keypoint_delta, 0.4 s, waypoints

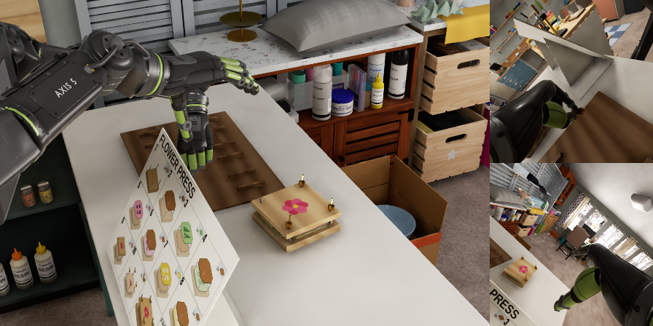R -62 453 865, 34 91 26, 72 -42 55, 96, tips 15 -12 123, 21 106 124, 4 107 125, -13 107 122, -28 105 102. L -150 782 1174, 0 99 -11, -3 11 99, 0, tips 15 -41 124, 19 -53 126, 6 -44 65, -10 -41 58, -21 -40 53. Base. Camera 870, -2 54 84, 100 4 0

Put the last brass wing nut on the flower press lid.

R500500500t499500500i500500500m500500500r500500500l499500500 L546485485504501499521500504t504487495i500514494m500499498r500498498l500498498 B500500500
